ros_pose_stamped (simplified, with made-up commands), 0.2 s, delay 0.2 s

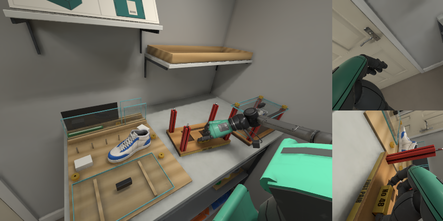R 347 -561 44, 52 -8 -85, 31 94 10, 36, tips 13 13 124, 15 83 125, 6 45 62, -10 43 56, -22 42 50. L 444 286 371, 0 1 -100, -100 0 0, 96, tips 15 12 123, 21 -106 124, 4 -106 125, -13 -107 122, -28 -104 102. Base. Head -42 26. Camera 128 -61 491, 61 -60 -52, -66 -75 9
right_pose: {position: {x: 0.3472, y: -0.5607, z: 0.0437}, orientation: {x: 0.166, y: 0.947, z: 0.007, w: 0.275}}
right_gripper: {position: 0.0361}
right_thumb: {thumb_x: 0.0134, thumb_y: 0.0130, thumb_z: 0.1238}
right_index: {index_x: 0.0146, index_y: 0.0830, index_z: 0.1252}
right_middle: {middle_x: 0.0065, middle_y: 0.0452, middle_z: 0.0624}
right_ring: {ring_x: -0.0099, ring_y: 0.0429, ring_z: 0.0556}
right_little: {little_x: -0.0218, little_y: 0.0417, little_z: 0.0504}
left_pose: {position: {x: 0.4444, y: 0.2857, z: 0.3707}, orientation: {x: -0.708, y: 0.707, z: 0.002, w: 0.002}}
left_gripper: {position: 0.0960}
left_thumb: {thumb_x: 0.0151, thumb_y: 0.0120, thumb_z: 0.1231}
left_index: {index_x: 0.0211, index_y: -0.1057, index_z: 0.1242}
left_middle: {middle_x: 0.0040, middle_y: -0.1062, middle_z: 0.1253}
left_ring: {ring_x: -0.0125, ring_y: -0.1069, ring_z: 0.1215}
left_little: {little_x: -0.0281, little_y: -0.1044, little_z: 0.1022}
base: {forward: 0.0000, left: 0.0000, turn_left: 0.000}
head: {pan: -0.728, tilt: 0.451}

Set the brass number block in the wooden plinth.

right_pose: {position: {x: 0.3494, y: -0.5650, z: 0.0412}, orientation: {x: 0.170, y: 0.959, z: -0.006, w: 0.227}}
right_gripper: {position: 0.0210}
right_thumb: {thumb_x: 0.0160, thumb_y: 0.0247, thumb_z: 0.1226}
right_index: {index_x: 0.0162, index_y: 0.0722, index_z: 0.1248}
right_middle: {middle_x: 0.0065, middle_y: 0.0452, middle_z: 0.0623}
right_ring: {ring_x: -0.0100, ring_y: 0.0432, ring_z: 0.0556}
right_little: {little_x: -0.0214, little_y: 0.0417, little_z: 0.0504}
left_pose: {position: {x: 0.4446, y: 0.2855, z: 0.3706}, orientation: {x: -0.708, y: 0.707, z: 0.002, w: 0.002}}
base: {forward: 0.0000, left: 0.0001, turn_left: 0.000}
